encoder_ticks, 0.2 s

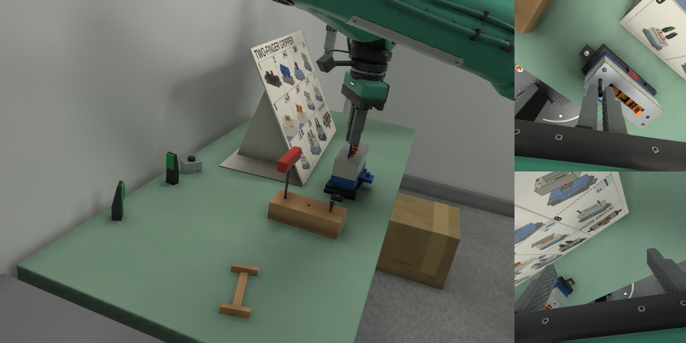R joints 95 27 -83 83 -86 100 -124, 658 -126 1029, 0 0 -100, 0 -100 0, 110. L joints 109 39 -111 126 96 -74 135, 440 134 926, 0 0 -100, 77 -64 0, 7. Torso joints 580. Camera 27 927 1217, 58 -71 -41, -74 -67 12
3133,2360,1101,2987,1066,3182,634,110,3283,2489,782,3487,3141,1203,3578,7,580

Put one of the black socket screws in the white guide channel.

3133,2360,1101,2987,1066,3182,634,110,3276,2489,778,3487,3132,1207,3580,0,580
